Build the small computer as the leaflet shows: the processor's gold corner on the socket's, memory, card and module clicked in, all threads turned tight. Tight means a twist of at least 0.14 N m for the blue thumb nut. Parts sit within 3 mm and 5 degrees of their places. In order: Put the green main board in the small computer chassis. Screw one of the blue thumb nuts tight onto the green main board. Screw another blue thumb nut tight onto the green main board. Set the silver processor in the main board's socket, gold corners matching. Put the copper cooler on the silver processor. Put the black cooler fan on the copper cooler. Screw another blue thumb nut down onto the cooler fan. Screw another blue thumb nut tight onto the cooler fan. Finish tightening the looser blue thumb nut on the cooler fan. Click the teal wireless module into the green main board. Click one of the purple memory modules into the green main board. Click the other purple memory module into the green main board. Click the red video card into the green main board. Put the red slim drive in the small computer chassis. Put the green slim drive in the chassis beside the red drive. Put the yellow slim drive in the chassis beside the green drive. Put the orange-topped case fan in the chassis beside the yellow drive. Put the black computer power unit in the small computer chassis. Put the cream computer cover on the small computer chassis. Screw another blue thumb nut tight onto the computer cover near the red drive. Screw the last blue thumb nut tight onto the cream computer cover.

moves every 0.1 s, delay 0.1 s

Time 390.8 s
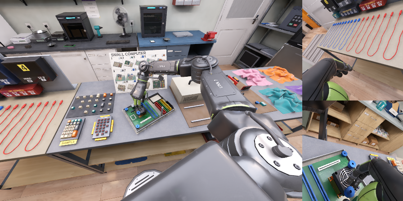C548 R483620350500600500474500403029t515524624i524569625m506569625r490540560l478539555e542551337 L356584244500600500589500455096t515512623i521394624m504394625r487393622l472396602e384578169 E472548

R502499499500447499500r500500502l501500502e454498495
R503499499500447499500r500500502
R502499500501447500500r500500502
R502500500501446500500r500500502l500500502
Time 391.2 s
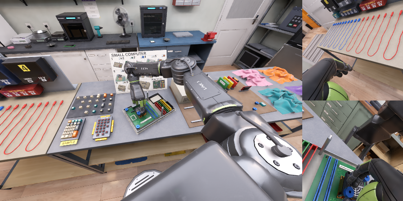C548 R484620350500600499552499414027t515525624i524568625m506568625r490540563l479539557e527551335 L356585243500600500589500455096t515512623i521394624m504394625r487393622l472396602e385579169 E472548

R502499501501447499500r500500502
R502500501501447499500r500500502
R502499501501447500500e500481499
R502499500500448500500
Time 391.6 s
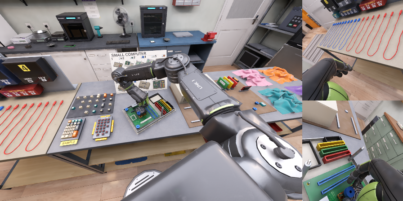C548 R484620351500600500598500480027t515525624i524568625m506568625r490540565l478539559e525544334 L356585244500600500589500455096t515512623i521394624m504394625r487393622l472396602e385579169 E472548

R502499500500448500500
R501499501500447500500
R501499501500447500500
R501499500500447500500
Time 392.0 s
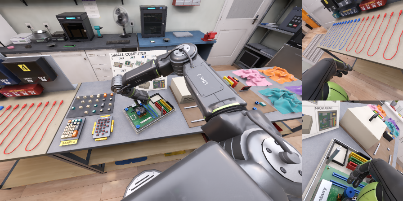C548 R484620352500600500582500557027t515525624i524568625m506568625r490540566l478539559e532537335 L356585244501600500589500455096t515512623i521394624m504394625r487393622l472396602e385578169 E472548

R501499500500448500500
R501499500500447500500
R500499499500447501500e545499500
R500499499500447501500e554510499
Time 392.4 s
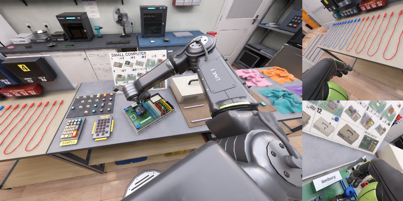C548 R484620351501600499514501599027t515525624i524568625m506568625r490540566l478539559e549533335 L356585244501600500589500455096t515512623i521394624m504394625r487393622l472396602e385578169 E472548

R501499500500449501500
R501500501500449501500
R501500500500449500500e533499491
R501499500500455501500e525499492
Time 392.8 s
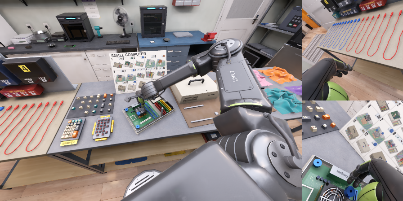C548 R483621351501600499439501579027t515525624i524568625m506568625r490540566l478539559e567535332 L356585244500600500589500455096t515512623i521394624m504394625r487393622l472396602e384579169 E472548

R501498500499464501500
R500497502499479501500
R499497503500492501500
R501500501
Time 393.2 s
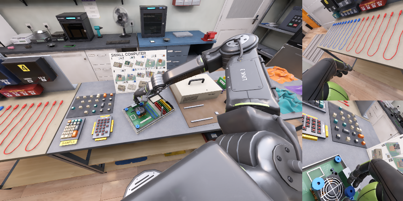C548 R483620351501600499410501544027t515525624i524568625m506568625r490540566l478539559e568531331 L356585244500600500589500455096t515512623i521394624m504394625r487393622l472396602e384578169 E472548

hold
hold
hold
hold
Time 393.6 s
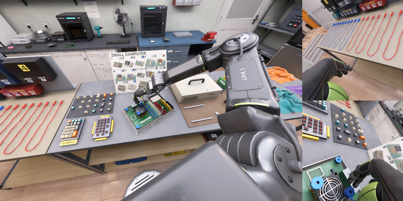C548 R483620351500600499410501544027t515525624i524568625m506568625r490540566l478539559e568531331 L356585244500600500589500455096t515512623i521394624m504394625r487393622l472396602e384578169 E472548

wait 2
R501500499500501500500t500505500i500496500m500495500e502507501
Re504510501
R501499500500501501500t500505500i500495500m500495500
R501499500500502501500t500499500i500495500m500495500e504507500
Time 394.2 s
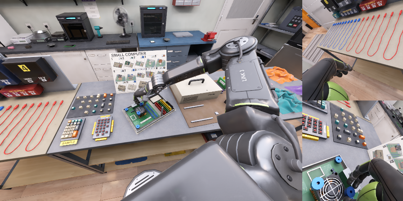C548 R483621351501600499411501545020t515529625i524564625m506564625r490540566l478539559e570534331 L356585244500600500589500455096t515512623i521394624m504394625r487393622l472396602e384579169 E472548

Rt500499500i500495500m500495500e504508500
R501499500500501500500i500495500m500495500
R501499500500501500500i500495500m500495500e503506500
R501499499500504500500t500503500i500499500m500499500e504509500
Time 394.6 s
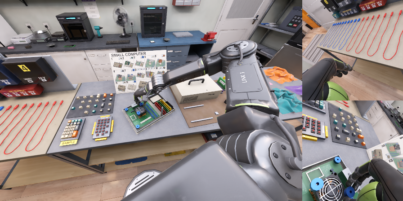C548 R483620351500600499412501547016t515527625i524559626m506559626r490540566l478539559e571537331 L356585244500600500589500455096t515512623i521394624m504394625r487393622l472396602e384578169 E472548

R502500499500514499500t500510498i499498499m500498498r500500499
R502500499500527499500t501516496i498495498m500495497r500500497l501500497
R502499500500540500500t502518494i498492497m499492496
R502499500501548500500i498491497m499491496r500500497
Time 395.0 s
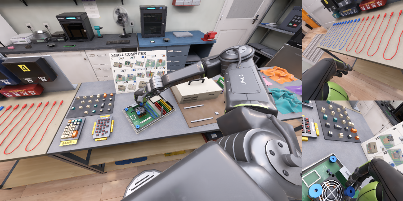C548 R483620351501600499430502571013t514531624i524559626m507559625r490540564l479539558e570542333 L356585244500600500589500455096t515512623i521394624m504394625r487393622l472396602e384579169 E472548

R501499500501553500500t503517495i498489496m499490496r500500497l501501498
R501499501501553500500l501501498
R502499501500553500500r500500497l500500498
R502499500500553500500i498491497l500500498
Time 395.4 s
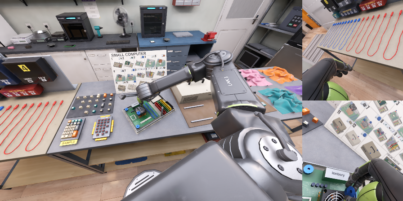C548 R483620352500600499501501600012t515530624i524558625m506557625r490540561l479540555e553547337 L356585244500600500589500455096t515512623i521394624m504394625r487393622l472396602e384578169 E472548

R502499499500553499500r500501497l500500498
R502499499500553499500e457501500
R502499499499553499500r500501498l500501498e456484496 Le500499500
R502499499500553500500e459480494
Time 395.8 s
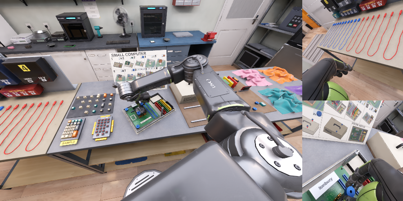C548 R484621351500600500573500569012t515530624i524558625m505557625r490541558l479540553e534547336 L356585244500600500589500455096t515512623i521394624m504394625r487393622l472396602e385579169 E472548

R502499499500554500500e467488493
R502498499500553500500m500492497r500501499l500501499e475496494
R502498499500552500500e484503496
R501499499500553500500
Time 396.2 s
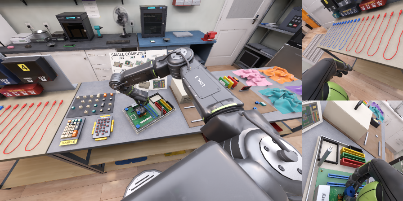C548 R484620351501600500600499494012t515530625i524558626m506557626r490542556l478541551e524544334 L356585244500600500589500455096t515512623i521394624m504394625r487393622l472396602e385578169 E472548

R501499499500552500500
R501499499500551501500
R501499499500552501500
R501499499501553500500
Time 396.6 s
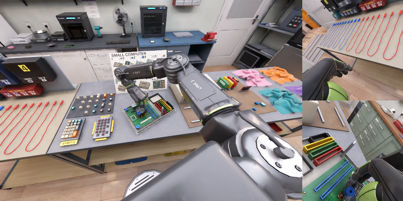C548 R484621351501600500565499424012t515530625i524558626m506557626r490542556l478542551e527550335 L356585244500600500589500455096t515512623i521394624m504394625r487393622l472396602e385579169 E472548

R501499499501552500500
R501499499500552501500t501518495m500492496r499501499
R501499500500552501500
R501499500500552500500
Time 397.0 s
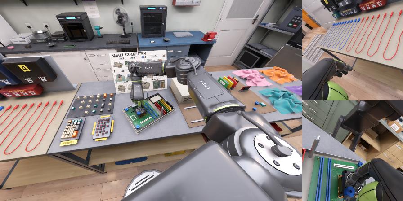C548 R484621350501600500490500401012t515530625i524558626m506557626r490543556l478542551e543552337 L356585243501600500589500455096t515512623i521394624m504394625r487393622l472396602e385579168 E472548

R501499500501553500500
R501499500501552501500
R501498500501546501500
R501498500500536501500
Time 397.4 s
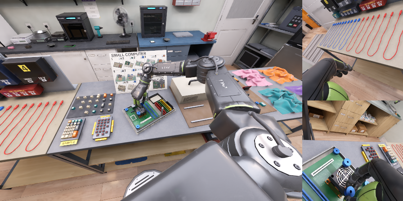C548 R483621351502600499422501437012t514531625i524558626m506558626r490543556l478542551e563549335 L356585244501600500589500455096t515512623i521394624m504394625r487393622l472396602e385579169 E472548

R501499500500521501500
hold
hold
hold
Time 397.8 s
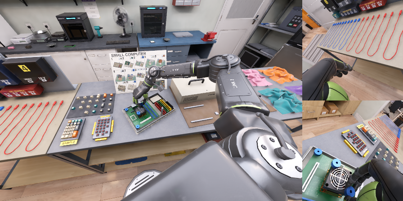C548 R483621351501600499408500460012t514531625i524558626m506558626r490543556l478542551e567548334 L356585244500600500589500455096t515512623i521394624m504394625r487393622l472396602e384579169 E472548

Rt501509498i499495499m500495498
R501498500501497500500t499500500i500499500m500499500
R501498499500487500500t500498500i500502500m500502500
R501499499500476500500t500496500i500504500m500504500
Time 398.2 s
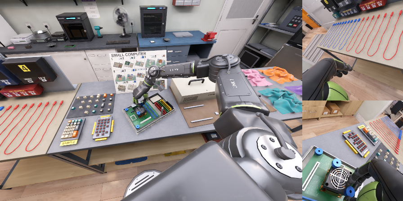C548 R483620351501600499412500452015t514529625i524560626m506559626r490543556l478542551e565548334 L356585244500600500589500455096t515512623i521394624m504394625r487393622l472396602e384579169 E472548

R501500499500465500500t500493499i500509499m500510499r500499502l500499501e469506507
R501500499500458500500i500508499m500511499r500498506l501498505
R501499498500454500500t501499500i500505500m500506500r500499504l500499504
R502499498500454500500t501502500i500501500m500501500r501497504l501498504
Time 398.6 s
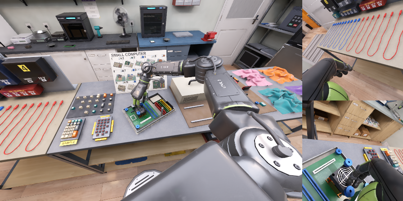C548 R483620351500600500455500411031t514523624i524568625m506570625r490541560l478540554e550551336 L356585244500600500589500455096t515512623i521394624m504394625r487393622l472396602e385579169 E472548

R502499499500453499500r500499505l501499504
R502500499500455499500l501499504
R502500499500460499500m500499500r500501503
R502500499500467499500r500500502
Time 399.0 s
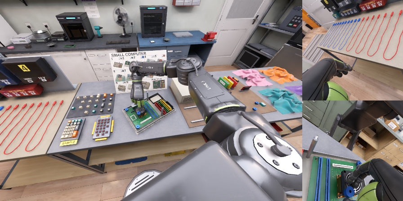C548 R484620350500600499520499402028t515525624i524568625m506568625r490540565l479539559e534552336 L356585243500600500589500455096t515512623i521394624m504394625r487393622l472396602e385579169 E472548

R502499499501481500500r500500501l500500501
R502499499501494500500
hold
hold
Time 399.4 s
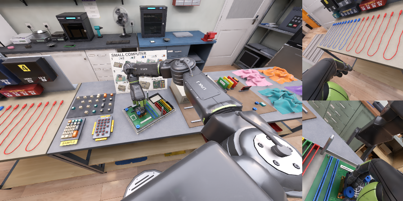C548 R484620350500600500537499407027t515525624i524568625m506568625r490540566l479539560e530552335 L356585244500600500589500455096t515512623i521394624m504394625r487393622l472396602e385579169 E472548

R502499500t500505500i500495500m500495500
R502499500500501500500
R502499500500502500500t500505500i500495500m500495500
Rt500499500i500495500m500495500
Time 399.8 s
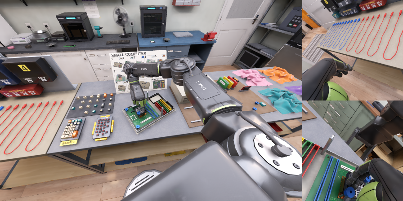C548 R484620351501600500536499407019t515529625i524563625m506563625r490540566l479539560e531552335 L356585244500600500589500455096t515512623i521394624m504394625r487393622l472396602e385579169 E472548

R502499499500501500500t500499500i500495500m500495500
R501499499500501500500i500495500m500495500
R501499499500502500500i500495500
R501499499500504500500t500503499i499499499m500498499
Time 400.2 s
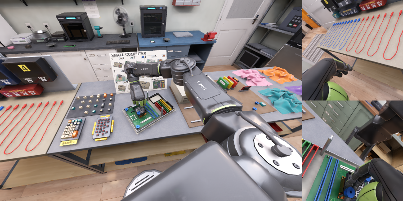C548 R484620350501600500534499406016t515527625i524558626m506559626r490540566l479539560e531552336 L356585244500600500589500455096t515512623i521394624m504394625r487393622l472396602e385579169 E472548

R501500500500514500500t501510498i499497499m500496498r500500499l500501499
R501500500500527500500t502516496i498494498m500494497r500500497l501500497
R501499500500540501500t503519495i498492497m500492496l501500497e532497503
R501499500500548501500t502514496m500493496r500500497l501501497
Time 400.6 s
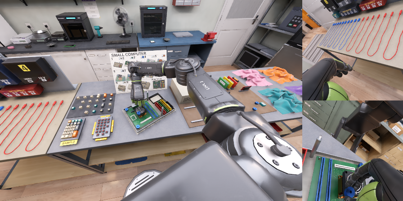C548 R484620350501600500496500400013t514530624i524558626m506558625r490540563l479539557e539552336 L356585244501600500589499455096t515512623i521394624m504394625r487393622l472396602e385579169 E472548

R501499500500552500500t502512497i499493498m500494497r500500497l501501497
R501499500500551500500t503514496i499493497m499493497
R501499500501546501500t504516495i499492497m499492496r500500497l500500498
R501499500501538501500m499491496l500500498
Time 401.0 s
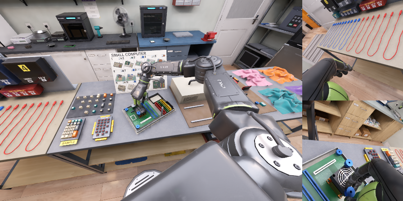C548 R483620350502600499429501430013t513530624i524558625m506559625r490540560l479540554e559550336 L356585244500600500589500455096t515512623i521394624m504394625r487393622l472396602e384579169 E472548

R501499500500523501500t505516495i498492497r500501497l500500498
Rl500501498
hold
Rt506516495r500501499
